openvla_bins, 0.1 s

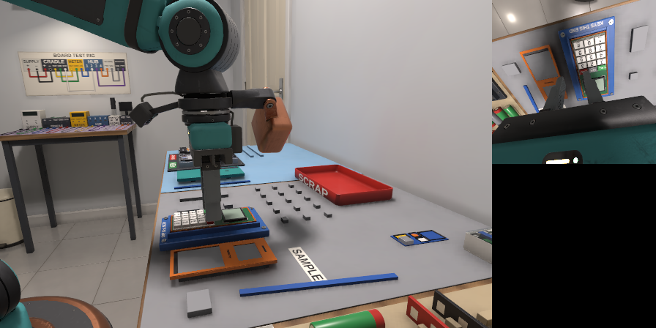R -49 60 412, 2 97 24, -23 -23 95, 33. Camera 211, -2 -97 -24

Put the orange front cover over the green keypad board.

131 135 120 128 128 128 162
